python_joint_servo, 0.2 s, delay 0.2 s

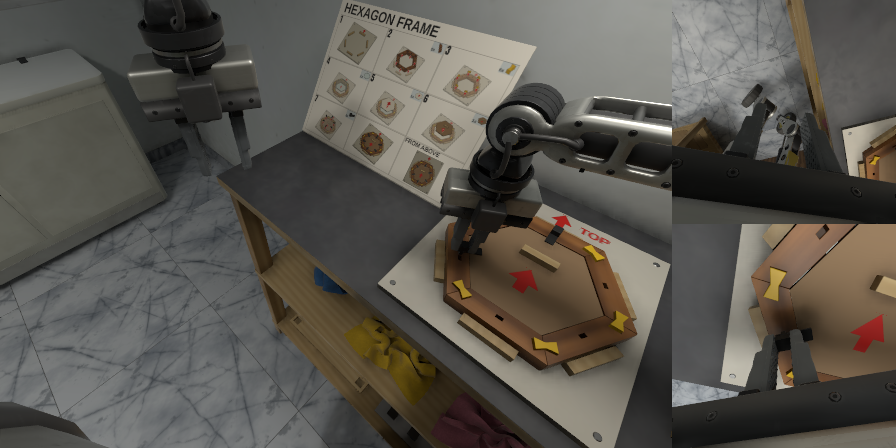R joints 88 29 -97 93 -93 82 -115, 460 -100 65, 0 0 -100, 0 -100 0, 15. L joints 111 57 -98 114 -76 95 -93, 389 230 211, 0 0 -100, 50 -87 0, 38. Torso joints 416. Base. Camera 116 19 447, 65 16 -74, 25 -97 0
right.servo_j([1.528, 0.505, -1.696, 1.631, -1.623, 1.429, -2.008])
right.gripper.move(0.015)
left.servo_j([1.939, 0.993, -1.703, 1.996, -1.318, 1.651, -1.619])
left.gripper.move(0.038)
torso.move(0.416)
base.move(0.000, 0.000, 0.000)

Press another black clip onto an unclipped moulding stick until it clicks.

right.servo_j([1.528, 0.509, -1.696, 1.637, -1.621, 1.431, -2.002])
right.gripper.move(0.000)
left.servo_j([1.941, 0.993, -1.702, 1.996, -1.316, 1.651, -1.619])
